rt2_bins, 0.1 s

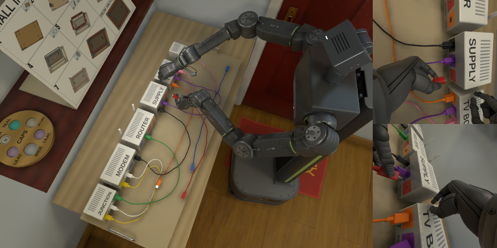R 699 -149 93, 36 -5 -93, 74 62 25, 0, tips 10 33 102, 13 51 105, 6 37 62, -8 34 55, -18 33 50. L 620 -67 73, 56 -73 -39, -9 -52 85, 2, tips 13 -30 104, 14 -50 105, 6 -38 52, -9 -36 47, -18 -35 43. Base. Camera 509 671 1397, 3 -41 -91, -99 -14 3

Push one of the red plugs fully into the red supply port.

0 128 128 128 128 128 128 207 129 127 128 128 128 128 128 128 128 128 128 128 128 128 128 130 128 125 128 128 128 254 128 128 128 128 128 128 128 128 128 128 128 128 128 128 128 128 128 128
